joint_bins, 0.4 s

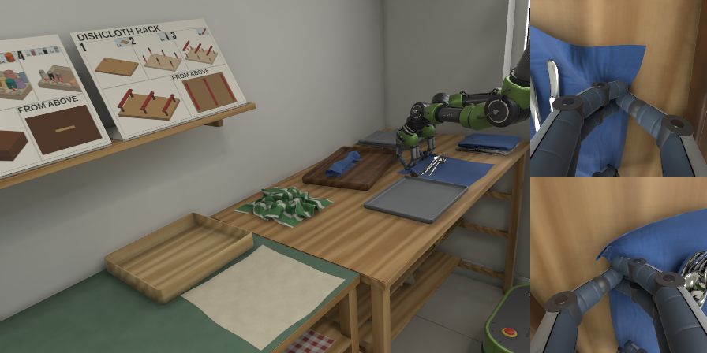R joints -18 14 73 -15 -50 -156, 589 -77 17, -2 0 -100, -100 0 2, 0, tips 0 -5 145, 12 1 146, -12 1 146. L joints -20 15 72 -16 -50 -155, 590 61 18, -2 0 -100, 100 -1 -2, 0, tips 0 6 145, 12 0 146, -12 -5 147. Torso joints 714. Base. Camera -188 1542 635, 70 -63 -35, -70 -71 -12

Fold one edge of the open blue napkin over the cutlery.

126 122 141 122 127 131 0 128 128 128 128 128 128 128 128 128 126 122 141 124 126 130 0 128 128 128 128 128 128 128 128 128 128 128 128 128
